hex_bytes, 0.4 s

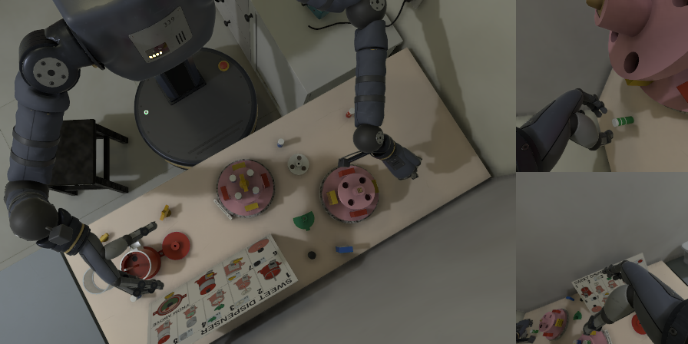R -205 790 -65, 82 54 17, 8 18 -98, 96, tips 15 -12 123, 21 106 124, 4 106 125, -13 107 122, -28 104 102. L 416 1116 177, 51 79 33, -54 0 84, 34, tips 15 -22 124, 23 -71 126, 6 -71 126, -10 -40 66, -21 -39 59. Camera 1201, 0 99 13, 100 0 0

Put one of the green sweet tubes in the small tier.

8008008008008008000008008008008008008008008008008008008008008008008C78009AD82580B80BB6A8007E2800803838800800838800800800800800800800
